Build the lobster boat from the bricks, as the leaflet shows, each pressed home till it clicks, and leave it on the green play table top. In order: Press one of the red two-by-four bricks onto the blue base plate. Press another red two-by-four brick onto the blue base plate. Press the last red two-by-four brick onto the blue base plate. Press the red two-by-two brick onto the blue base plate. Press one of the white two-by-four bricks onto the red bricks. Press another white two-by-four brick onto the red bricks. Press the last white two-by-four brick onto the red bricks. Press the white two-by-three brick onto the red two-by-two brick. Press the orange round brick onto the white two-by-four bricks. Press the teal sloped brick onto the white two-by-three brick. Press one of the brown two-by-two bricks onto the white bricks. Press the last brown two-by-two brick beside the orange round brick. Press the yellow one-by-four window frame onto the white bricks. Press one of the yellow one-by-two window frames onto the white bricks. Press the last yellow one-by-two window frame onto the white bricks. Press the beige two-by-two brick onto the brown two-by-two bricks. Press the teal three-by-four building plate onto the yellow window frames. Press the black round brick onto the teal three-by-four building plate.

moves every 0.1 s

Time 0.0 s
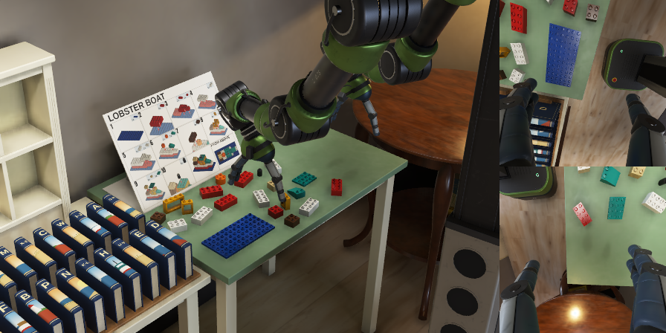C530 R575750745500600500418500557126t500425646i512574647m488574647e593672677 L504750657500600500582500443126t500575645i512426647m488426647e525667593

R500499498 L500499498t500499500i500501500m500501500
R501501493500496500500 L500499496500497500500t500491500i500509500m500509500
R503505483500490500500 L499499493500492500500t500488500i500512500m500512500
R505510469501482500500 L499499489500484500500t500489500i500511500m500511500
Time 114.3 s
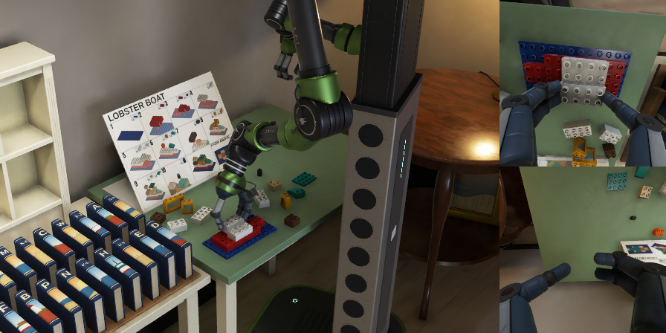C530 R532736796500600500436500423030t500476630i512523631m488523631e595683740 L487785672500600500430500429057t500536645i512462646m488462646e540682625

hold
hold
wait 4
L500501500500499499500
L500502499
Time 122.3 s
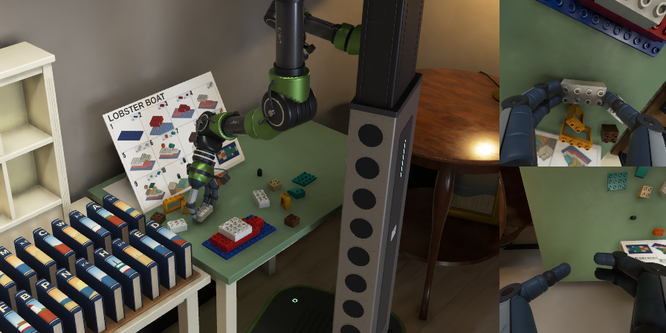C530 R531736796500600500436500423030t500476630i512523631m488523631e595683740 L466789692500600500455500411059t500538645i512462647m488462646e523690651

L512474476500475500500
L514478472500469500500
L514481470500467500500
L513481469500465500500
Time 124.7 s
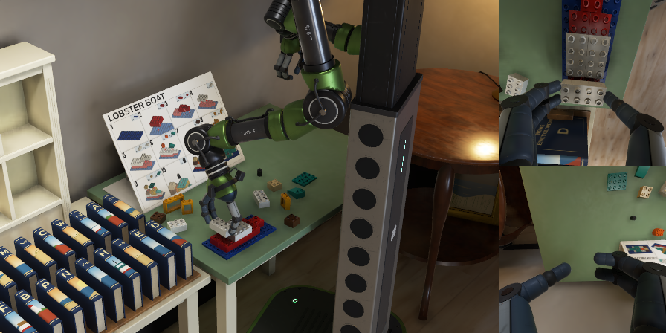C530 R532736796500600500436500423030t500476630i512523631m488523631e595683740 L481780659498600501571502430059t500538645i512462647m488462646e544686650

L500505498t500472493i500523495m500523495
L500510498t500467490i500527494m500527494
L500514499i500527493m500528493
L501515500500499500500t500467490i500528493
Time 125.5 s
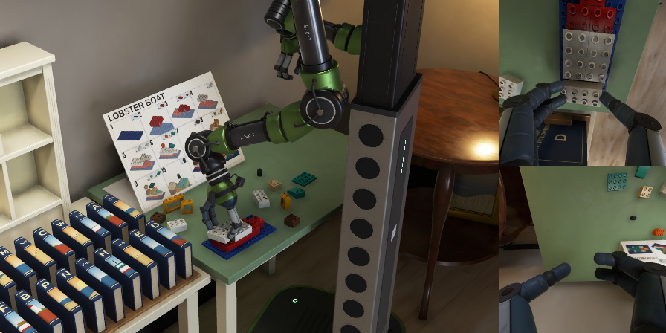C530 R532736796500600500436500423030t500476630i512523631m488523631e595683740 L481784659497600501572503431049t500533644i512465646m488468645e543687651

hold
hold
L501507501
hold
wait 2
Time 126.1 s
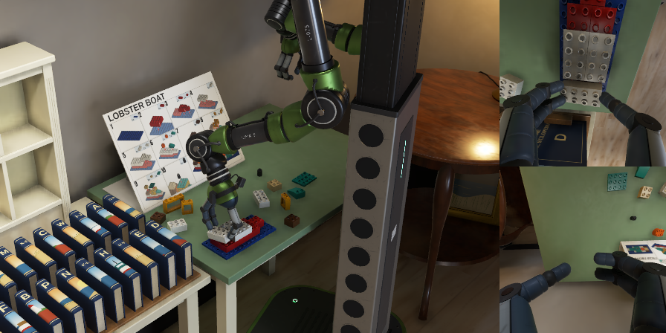C530 R532736796500600500436500423030t500476630i512523631m488523631e595683740 L481784659497600501572503431050t500532644i512464647m488467645e543687651

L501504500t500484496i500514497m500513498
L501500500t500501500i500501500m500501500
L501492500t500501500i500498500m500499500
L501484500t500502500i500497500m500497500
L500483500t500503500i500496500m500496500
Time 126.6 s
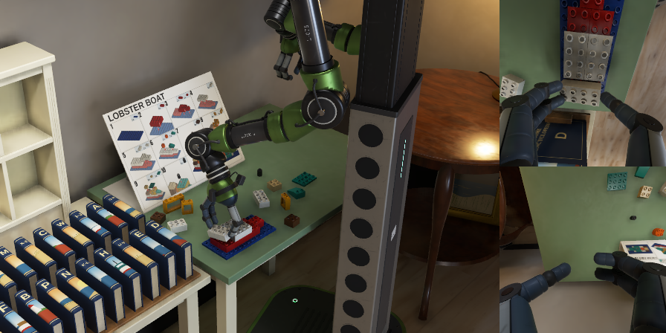C530 R531736796500600500436500423030t500476630i512523631m488523631e595683740 L481782659498600501572502431054t500535644i512462647m488466645e544687651

Lt500509501i500492500m500491501
L501495500t500510501m500491501
Lt500508501m500493501
hold
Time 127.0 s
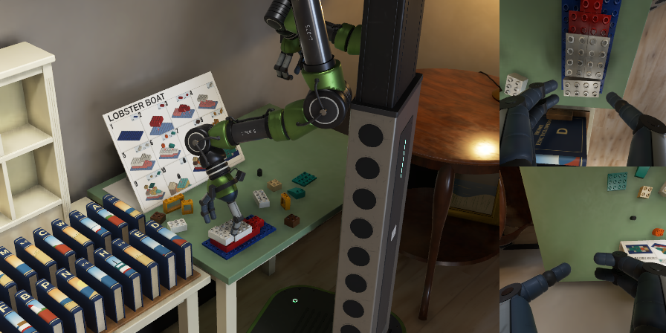C530 R532736796500600500436500423030t500476630i512523631m488523631e595683740 L482780659498600501572502431072t500545645i512455647m488456646e545686650

Lm500498500
hold
Lm500499500
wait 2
L500492500
L500484500
L499479500500499500500
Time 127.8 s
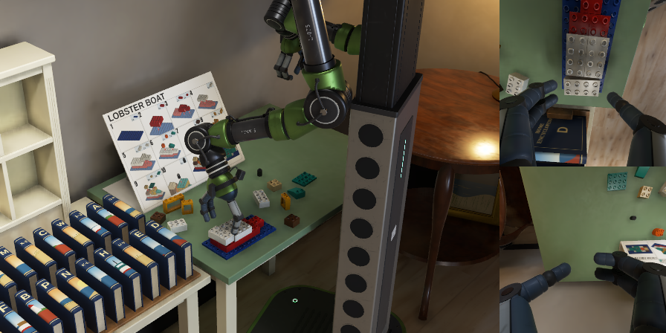C530 R532736796500600500436500423030t500476630i512523631m488523631e595683740 L482778659498600501572502431073t500545645i512455647m488455646e545686650

L499481500500498500500
L498491500499496499500
L497504500499495498500
L497514500
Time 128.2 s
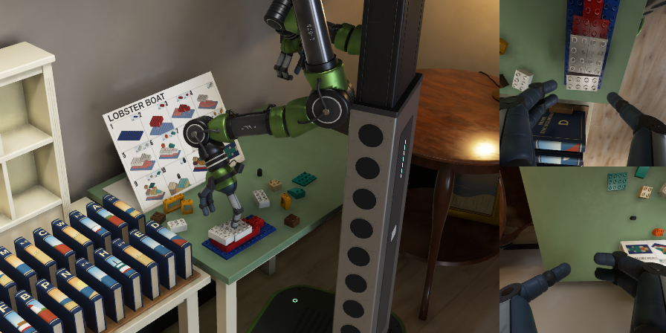C530 R532736796500600500436500423030t500476630i512523631m488523631e595683740 L481774659499600501574501433073t500545645i512455647m488455646e546686650

L497519501499497499500
L499516500
hold
hold
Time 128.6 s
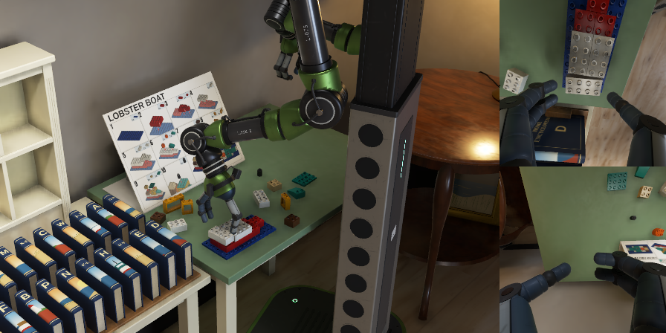C530 R531736796500600500436500423030t500476630i512523631m488523631e595683740 L480779660500600500576500435073t500545645i512455647m488455646e542687651

hold
hold
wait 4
L500506500
L501512500
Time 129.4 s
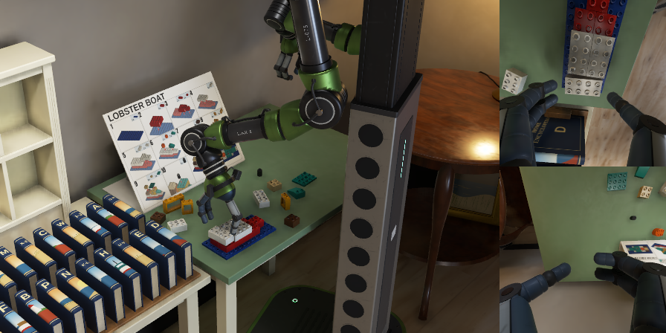C530 R532736796500600500436500423030t500476630i512523631m488523631e595683740 L480780659500600500576500435073t500545645i512455647m488455646e542687651

L501517500
L501518500
L500515500
L500511500
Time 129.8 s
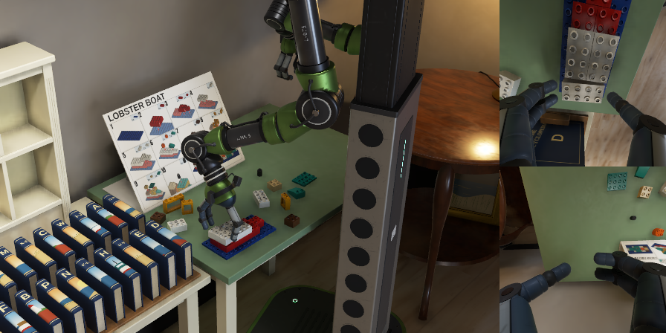C530 R532736796500600500436500423030t500476630i512523631m488523631e595683740 L481785659500600500576500435073t500545645i512455647m488455646e540688652

hold
hold
L500501500
Lt500495500i500504500m500504500
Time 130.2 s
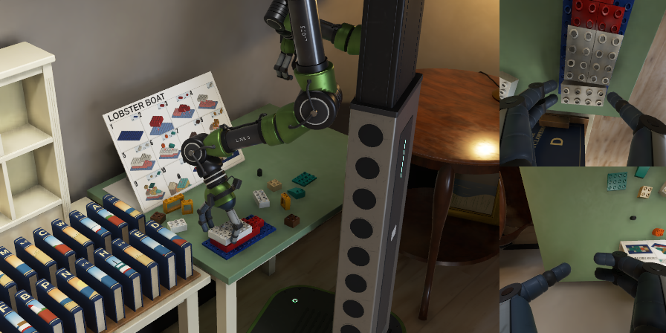C530 R532736796500600500436500423030t500476630i512523631m488523631e595683740 L481787659500600500576500435073t500545645i512455647m488455646e539688652

L500500500i500505500m500505500
Lt500494500i500505500m500505500
Lt500495500i500505500m500505500
Lt500495500i500505500m500505500
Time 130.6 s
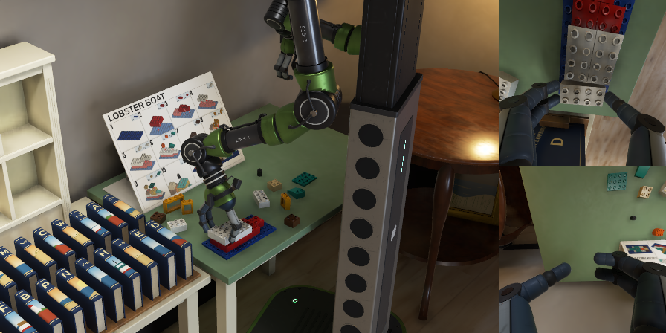C530 R532736796500600500436500423030t500476630i512523631m488523631e595683740 L480787660500600500576500435062t500539645i512460647m488460647e539688652

Lt500500501i500505500m500501500
Lt500498500i500501500m500501500
Lt500494500i500503500m500504500
Lt500489498i500505499m500506499
Li500506499m500507499
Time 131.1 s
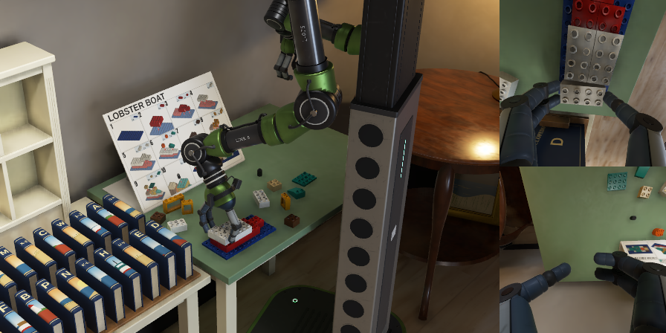C530 R532736796500600500436500423030t500476630i512523631m488523631e595683740 L481787660500600500576500435060t500537645i512461647m488461646e539688652

Li500508499m500508499
hold
hold
L500491500
L500482500
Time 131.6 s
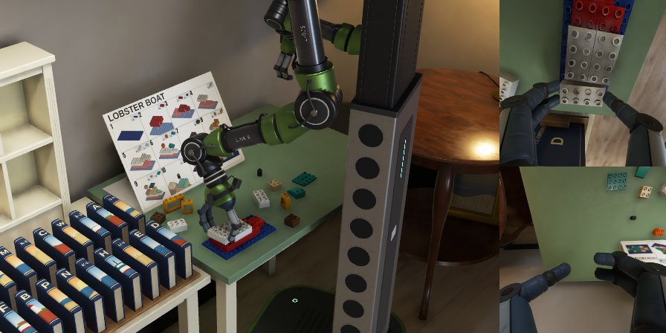C530 R532736796500600500436500423030t500476630i512523631m488523631e595683740 L480786660500600500576500435059t500537645i512461647m488461646e539688652

L501475500500501500500
L501473500501502500500
L502476499501504500500
L503483499501505501500
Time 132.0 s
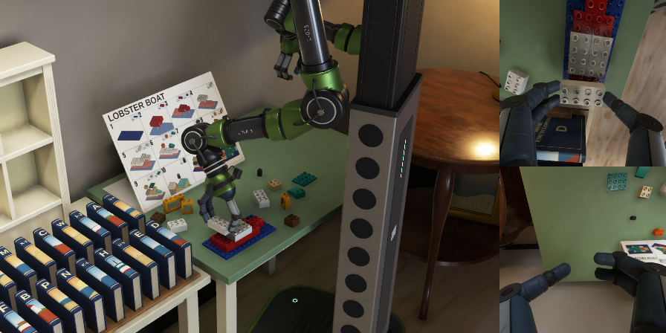C530 R532736796500600500436500423030t500476630i512523631m488523631e595683740 L481778659500600500574500433059t500537645i512461647m488461646e543687651

L503496499501505501500
L502507499
L501511499
hold
